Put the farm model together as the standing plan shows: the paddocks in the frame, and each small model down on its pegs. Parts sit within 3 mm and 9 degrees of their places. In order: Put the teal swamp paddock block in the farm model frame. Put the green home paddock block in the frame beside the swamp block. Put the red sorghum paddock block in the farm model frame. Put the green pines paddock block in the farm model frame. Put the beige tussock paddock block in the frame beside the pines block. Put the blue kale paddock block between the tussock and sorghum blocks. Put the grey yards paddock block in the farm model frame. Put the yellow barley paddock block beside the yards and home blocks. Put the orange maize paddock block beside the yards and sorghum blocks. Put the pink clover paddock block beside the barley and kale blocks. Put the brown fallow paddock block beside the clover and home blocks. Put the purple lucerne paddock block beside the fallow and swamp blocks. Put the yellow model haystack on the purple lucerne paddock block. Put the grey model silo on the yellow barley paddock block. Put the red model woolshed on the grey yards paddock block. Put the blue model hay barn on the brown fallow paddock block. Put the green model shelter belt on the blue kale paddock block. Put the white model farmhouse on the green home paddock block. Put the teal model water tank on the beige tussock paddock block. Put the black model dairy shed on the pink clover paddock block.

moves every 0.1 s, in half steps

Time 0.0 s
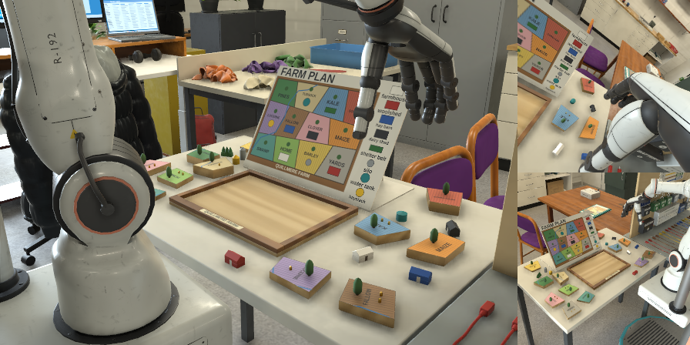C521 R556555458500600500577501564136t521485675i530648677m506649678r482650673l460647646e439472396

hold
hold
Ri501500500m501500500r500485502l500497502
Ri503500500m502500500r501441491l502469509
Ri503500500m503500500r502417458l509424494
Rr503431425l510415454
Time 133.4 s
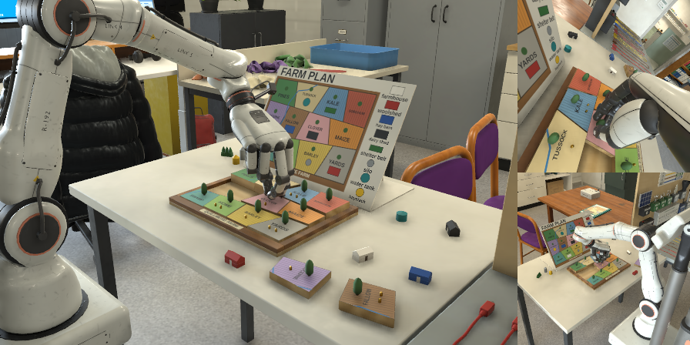C521 R507608512504600494557493418007t521552677i535580679m509580678r486561579l469559572e417511466

Rt500494499i500507499m500506499r500499502l500499502
Rt500492500i499510499m500509500
Rt500494500i499507500m500506501r500497508l501497507
Rm500503501r500498506l501499504
Rl501498507
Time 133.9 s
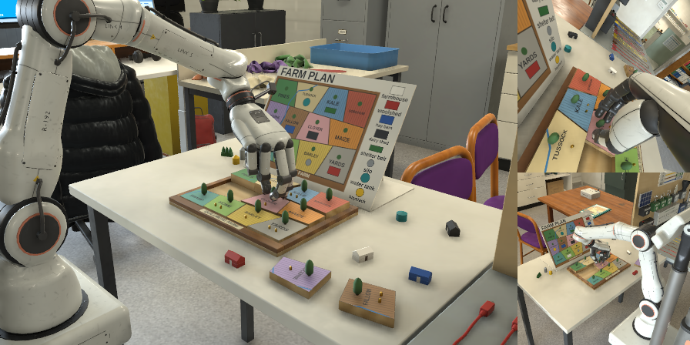C521 R507608512504600494557493418023t521545677i534589679m509589678r486558587l469557578e417511466

Rr500500503l501499506
R499494499r500500503
R499486499r500500503
R500478497r500500503l501500501
R500468497r500500503
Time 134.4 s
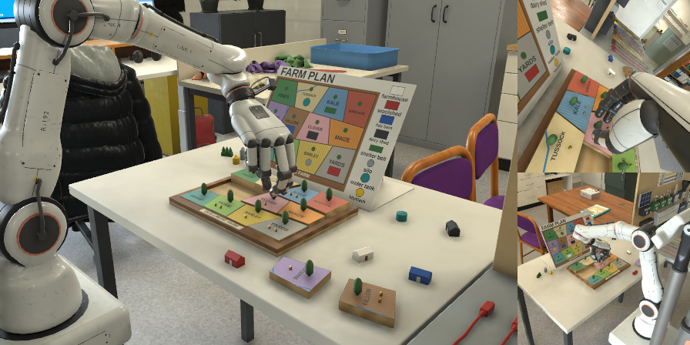C521 R507605512504600495557493418023t521544677i534589679m509589678r486558591l470556584e417511466

R500460494500498500500
R506462477500484500500r500499502
R513468453500470500500
R519480437500460500500
R522492428500454500500
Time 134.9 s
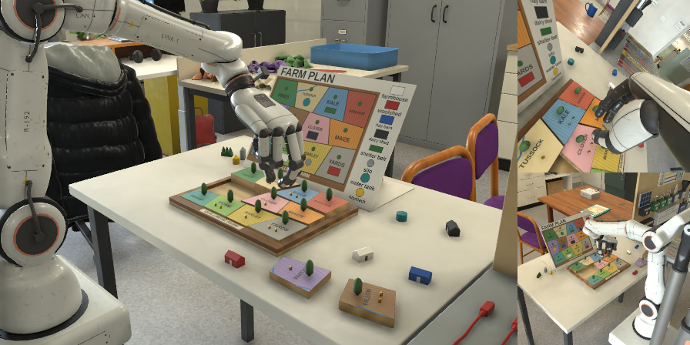C521 R511597502504600495575494434023t521544677i534589679m509589678r486557594l470556584e409507455

R522498428501452499500
R521498427501450496500
R521498427500452497500
R522498428500452497500
R521498432501454496500
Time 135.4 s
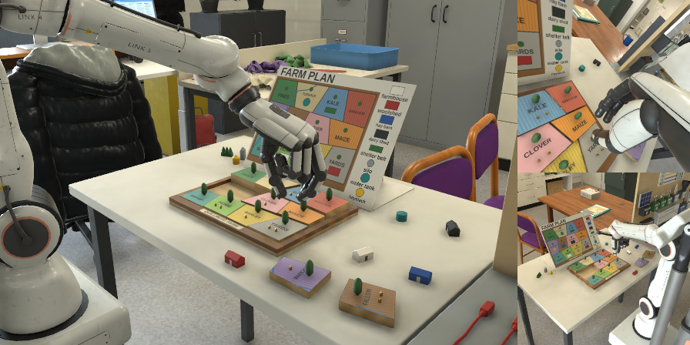C521 R517597483505600498597494476023t521544677i534589679m509589678r486557594l470556584e393506442

R518498438501460496500
R516498445500466497500
R516498451500470497500
R513500456500474497500
R513498459500474497500
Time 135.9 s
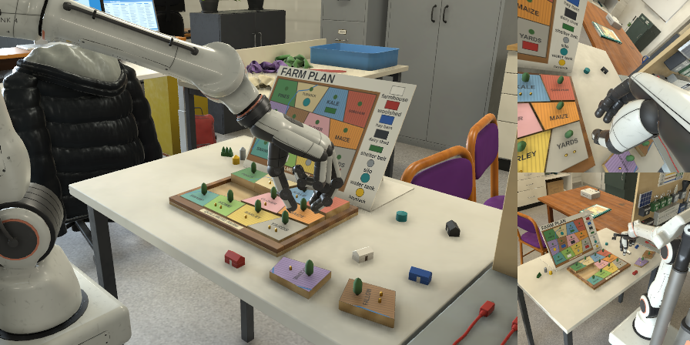C521 R521597469506600500600494507023t521544677i534589679m509589678r486557594l470556584e387507442

R513498459501474499500
R515498461501476499500
R512500461500476497500
R512500461499474499500
R515498458500472500500
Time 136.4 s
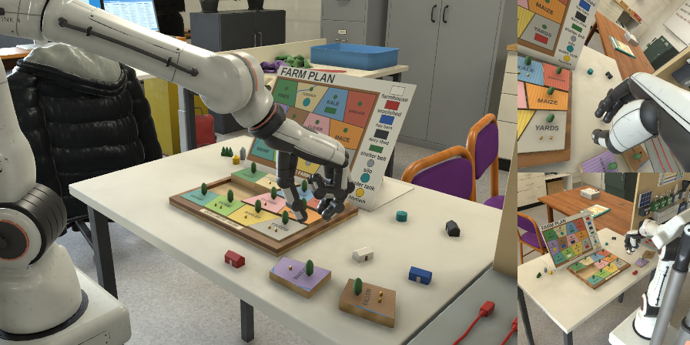C521 R525597459506600502595493531023t521544677i534589679m509589678r486557594l470556584e390506444

R517500455500470500500
R516500451501468499500
R518500444501464499500
R522498434500458500500
R525500431500454500500
